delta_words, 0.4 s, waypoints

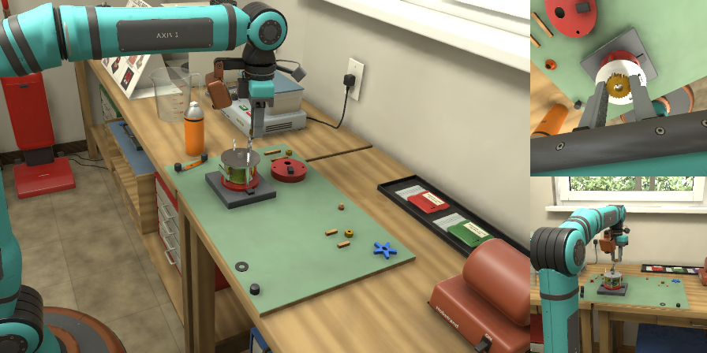R 7 447 941, 0 100 0, 17 0 -99, 28. Camera 621, 3 52 85, 100 -6 0

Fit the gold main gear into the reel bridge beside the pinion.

R left 14 down 6 away 8 ccw 1 close 10
